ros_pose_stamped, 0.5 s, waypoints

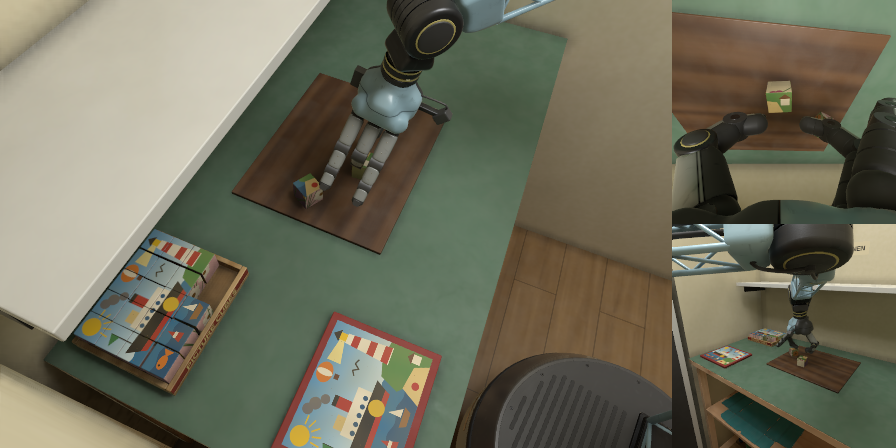R 756 -56 91, 20 8 -98, -19 98 4, 39, tips 0 -33 158, 30 120 161, 0 30 160, -30 122 159. Camera 482 459 738, 29 -45 -84, -83 -56 1
pose: {position: {x: 0.7561, y: -0.0563, z: 0.0906}, orientation: {x: -0.092, y: 0.990, z: 0.030, w: 0.102}}
gripper: {position: 0.0393}
thumb: {thumb_x: 0.0000, thumb_y: -0.0326, thumb_z: 0.1576}
index: {index_x: 0.0303, index_y: 0.1199, index_z: 0.1612}
middle: {middle_x: 0.0000, middle_y: 0.0300, middle_z: 0.1603}
ring: {ring_x: -0.0303, ring_y: 0.1224, ring_z: 0.1591}

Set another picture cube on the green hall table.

pose: {position: {x: 0.7593, y: -0.0625, z: 0.0673}, orientation: {x: -0.123, y: 0.986, z: 0.032, w: 0.105}}
gripper: {position: 0.0391}
thumb: {thumb_x: 0.0000, thumb_y: -0.0320, thumb_z: 0.1579}
index: {index_x: 0.0303, index_y: 0.1228, index_z: 0.1583}
middle: {middle_x: 0.0000, middle_y: 0.0293, middle_z: 0.1602}
ring: {ring_x: -0.0303, ring_y: 0.1251, ring_z: 0.1565}
